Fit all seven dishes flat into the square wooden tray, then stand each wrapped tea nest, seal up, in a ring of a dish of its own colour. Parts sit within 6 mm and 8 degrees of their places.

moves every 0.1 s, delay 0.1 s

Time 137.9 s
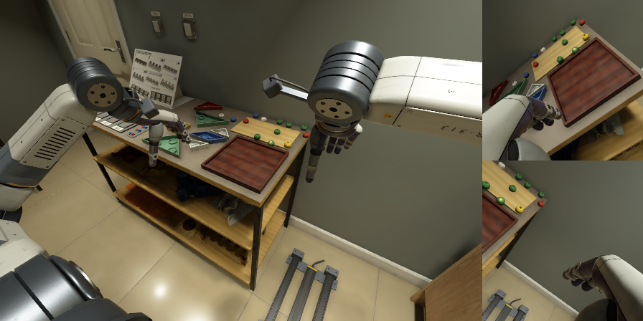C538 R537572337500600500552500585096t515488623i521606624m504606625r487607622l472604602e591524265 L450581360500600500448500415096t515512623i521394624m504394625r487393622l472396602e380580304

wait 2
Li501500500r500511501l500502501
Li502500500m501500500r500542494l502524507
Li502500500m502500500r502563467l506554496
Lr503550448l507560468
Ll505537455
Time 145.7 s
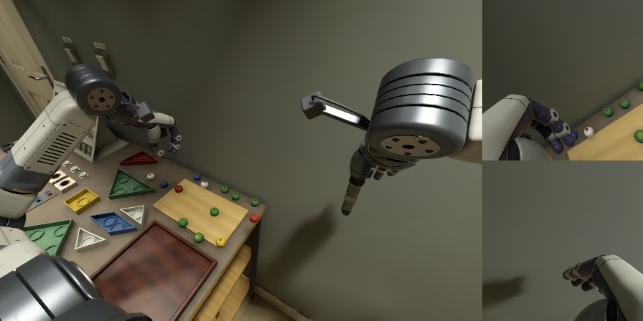C538 R548572316500600500559500580096t515488623i521606624m504606625r487607622l472604602e604522252 L445585364500600500448500415016t515468624i524438625m506437625r490460566l479461559e380584303

L462538529
L462537529
L462537528
L462538528
L462538528e501505495
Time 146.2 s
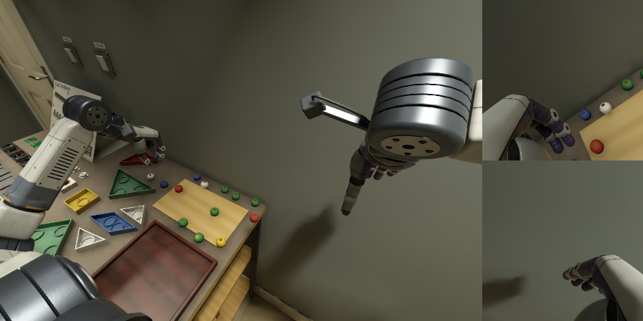C538 R548572316500600500559500580096t515488623i521606624m504606625r487607622l472604602e604522252 L427604378501600499447500415016t515468624i524438625m506437625r490460566l479461559e382596296

L462537529501501501500
L462536529
L463537529
L463537529500501500500
L463536529
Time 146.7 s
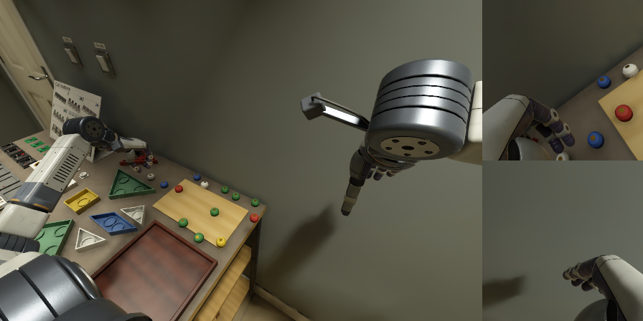C538 R548572316500600500559500580096t515488623i521606624m504606625r487607622l472604602e604522252 L408623393500600500446500416016t515468624i524438625m506437625r490460566l479461559e383598296

L462534529
L463532528
L469528524
L477524519
L487514511
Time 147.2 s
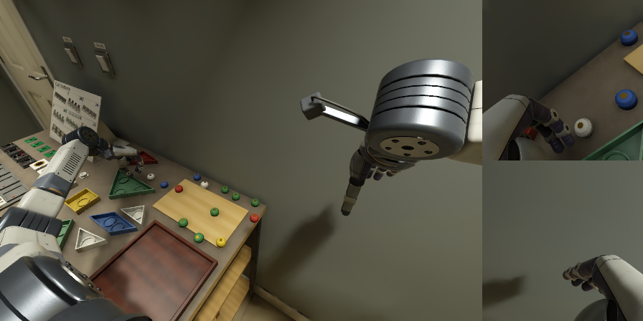C538 R548572316500600500559500580096t515488623i521606624m504606625r487607622l472604602e604522252 L390640406501600499445499416016t515468624i524438625m506437625r490460566l479461559e389595307

hold
hold
hold
hold
L500501501
L500503501
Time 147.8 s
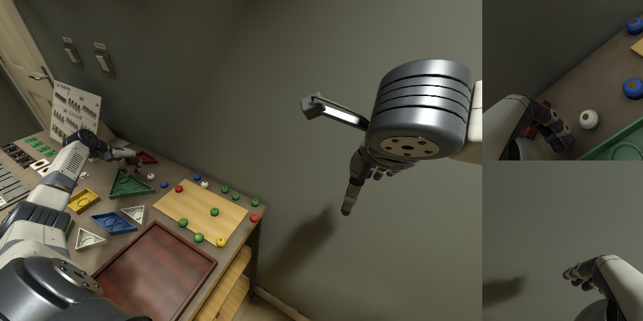C538 R548572316500600500559500580096t515488623i521606624m504606625r487607622l472604602e604522252 L388642408500600500445500416016t515468624i524438625m506437625r490460566l479461559e391594311

L500505501
L499505501
L499506501
L499506501
L500506501
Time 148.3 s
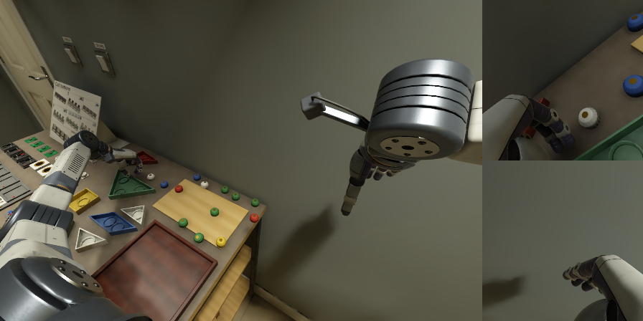C538 R548572316500600500559500580096t515488623i521606624m504606625r487607622l472604602e604522252 L388644408500600500445500416016t515468624i524438625m506437625r490460566l479461559e392595311

L499506501501500500500
L500506500
L500506500
L500506500
L500506500
